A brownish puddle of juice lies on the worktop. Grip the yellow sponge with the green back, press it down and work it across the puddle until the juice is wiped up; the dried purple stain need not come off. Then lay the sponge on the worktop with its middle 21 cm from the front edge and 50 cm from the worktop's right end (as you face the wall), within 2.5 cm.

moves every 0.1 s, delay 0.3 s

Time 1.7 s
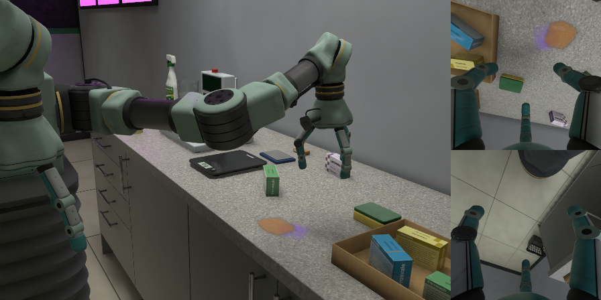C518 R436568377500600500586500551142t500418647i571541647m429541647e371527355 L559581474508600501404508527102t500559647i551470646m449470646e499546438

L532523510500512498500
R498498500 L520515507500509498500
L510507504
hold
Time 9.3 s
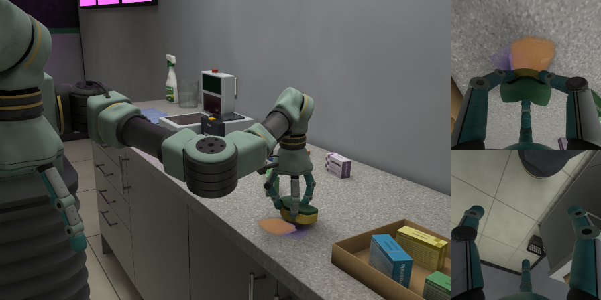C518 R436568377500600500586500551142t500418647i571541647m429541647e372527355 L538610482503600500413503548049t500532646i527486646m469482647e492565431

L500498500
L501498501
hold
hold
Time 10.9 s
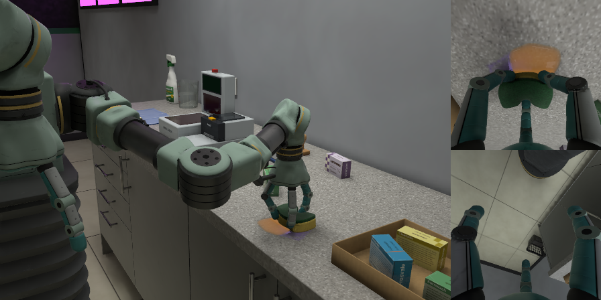C518 R436568377500600500586500551142t500418647i571541647m429541647e372527355 L536616480504600500412503548049t500532646i526486646m468482647e488570428

L465501492
L470500504
L484500516
L500500522
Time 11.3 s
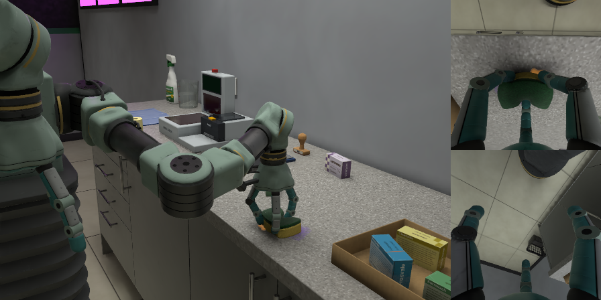C518 R436568377500600500586500551142t500418647i571541647m429541647e372527355 L526617474504600500413504548049t500532646i526486646m468482647e481571420

L516500525
L526500524
L531500522
L532500521
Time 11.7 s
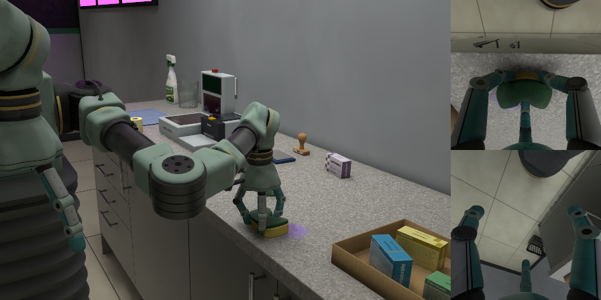C518 R436568377500600500586500551142t500418647i571541647m429541647e372527355 L520617476504600500413503548049t500532646i527487646m470481646e479570419

L533498521m509506498
L532495520
L531487520
L528481517
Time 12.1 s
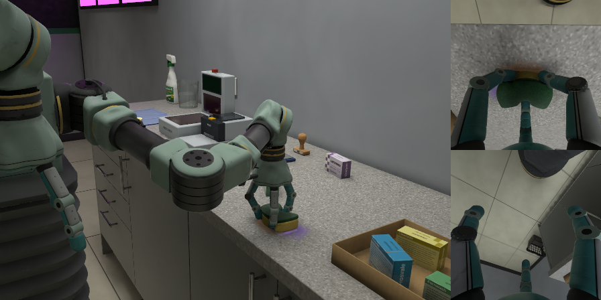C518 R436568377500600500586500551142t500418647i571541647m429541647e372527355 L528617483503600500413503548048t500532646i527487646m470482646e487570427

L519481513
Lt500495499i492502498
hold
hold
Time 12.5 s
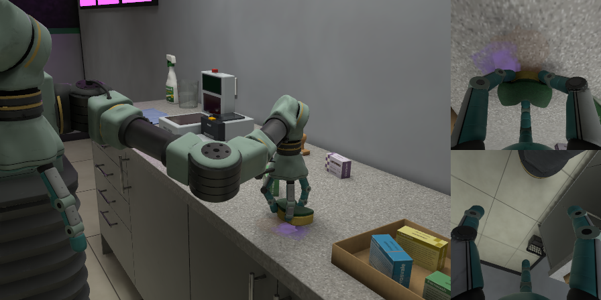C518 R436568377500600500586500551142t500418647i571541647m429541647e372527355 L538615489503600500412502548049t500532646i527487646m470482647e494568435

L499497500
Lt500494498
L501498500
L510498495
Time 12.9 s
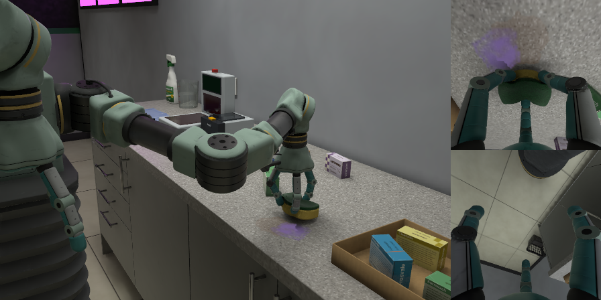C518 R436568377500600500586500551142t500418647i571541647m429541647e371527355 L541612490503600500412503548048t500532646i527487646m470482647e497566437

L522497489
L535496482t500495499
L542496478
L541499479
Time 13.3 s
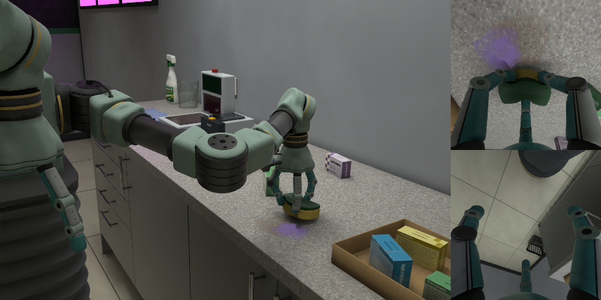C518 R436568377500600500586500551142t500418647i571541647m429541647e371527355 L542612490503600500412503548048t500531646i526487646m470482647e497566437

L535504481
L526509486t500504500i501497500m502502499
L518513490t500520502i516488502m487493501
L510511494t500529501i526482501m478487500
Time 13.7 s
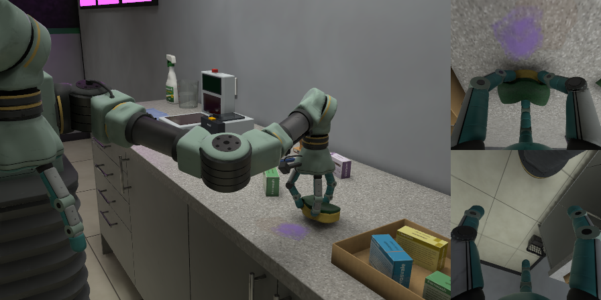C518 R436568377500600500586500551142t500418647i571541647m429541647e371527355 L553611484502600500413502548048t500531646i526487646m470482647e499567441

Lt500526499i525483499m479488499
Lt500518498i520487498m483490498
Lt500506499i508495499m493496499
Li501499500m499499500
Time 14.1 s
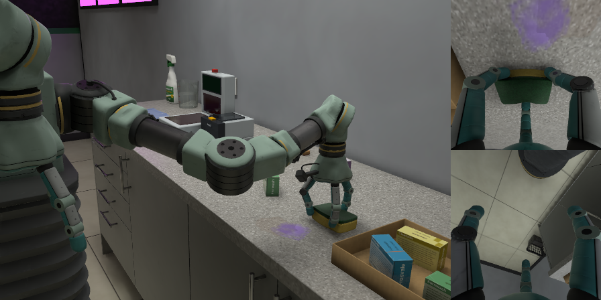C518 R436568377500600500586500551142t500418647i571541647m429541647e371527355 L561615481502600500412502548078t500549648i539478648m458476648e501571445

Lt500498500i498501500m502501500
L498496501
L498486501i499501500
L497472501
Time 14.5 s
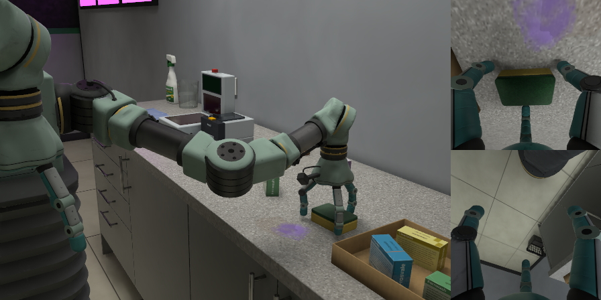C518 R436568377500600500586500551142t500418647i571541647m429541647e371527355 L562616480503600500412503548114t500565647i556467647m444467646e501572446

L495455501
L491442501
L484436501
L479435502
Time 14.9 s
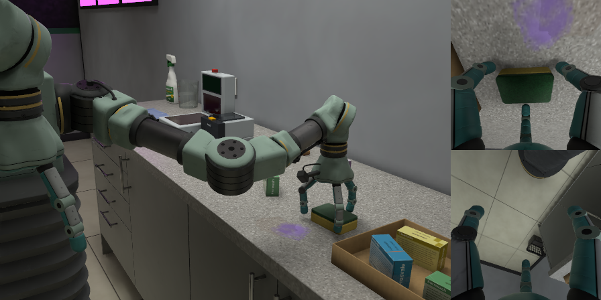C518 R436568377500600500586500551142t500418647i571541647m429541647e371527355 L561613480503600500412503548110t500563647i555468647m446468646e501570445

L476442502
L478451502
L484467502
hold
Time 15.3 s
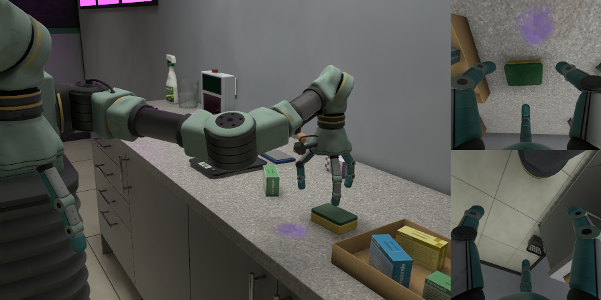C518 R436568377500600500586500551142t500418647i571541647m429541647e371527355 L558596480503600500412503548110t500563646i555468647m446468646e501555441

hold
hold
hold
hold
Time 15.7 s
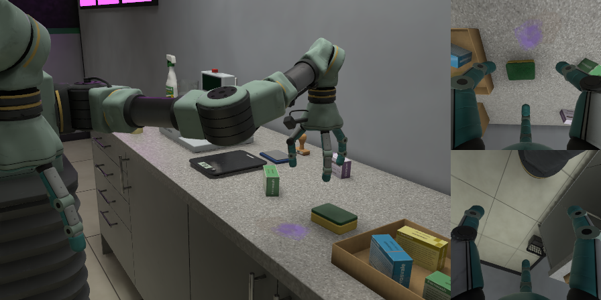C518 R436568377500600500586500551142t500418647i571541647m429541647e371527355 L553584481503600500413503548110t500563646i555468647m446468646e499544438

hold
hold
hold
hold
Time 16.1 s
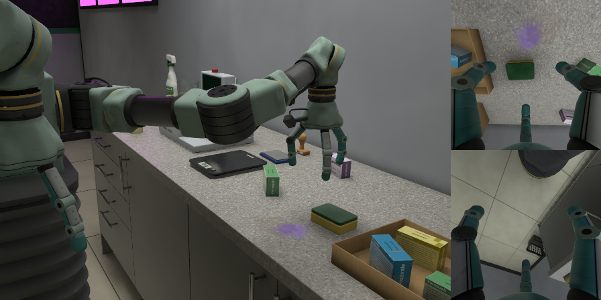C518 R436568377500600500586500551142t500418647i571541647m429541647e371527355 L553583481503600500413503548110t500563646i555468647m446468646e499543438

hold
hold
hold
hold
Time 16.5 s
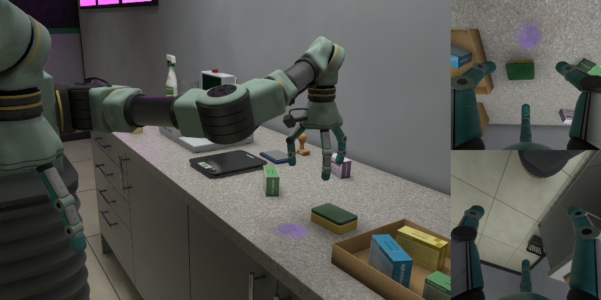C518 R436568377500600500586500551142t500418647i571541647m429541647e371527355 L553583481503600500413503548110t500563646i555468647m446468646e499543438

hold
hold
hold
hold
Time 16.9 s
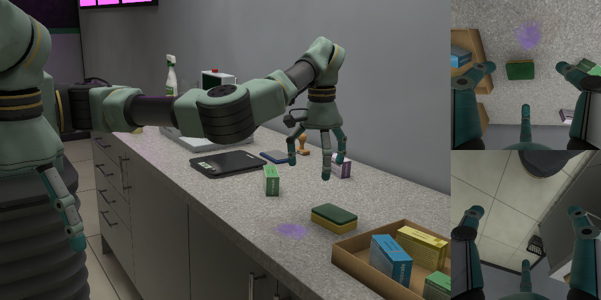C518 R436568377500600500586500551142t500418647i571541647m429541647e371527355 L553583481503600500413503548110t500563646i555468647m446468646e499543438

hold
hold
hold
hold
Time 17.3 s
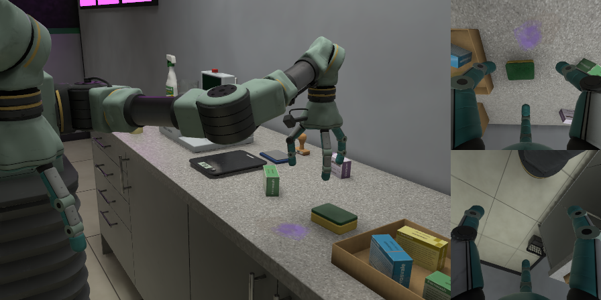C518 R436568377500600500586500551142t500418647i571541647m429541647e371527355 L553583481503600500412503548110t500563646i555468647m446468646e499543438

done
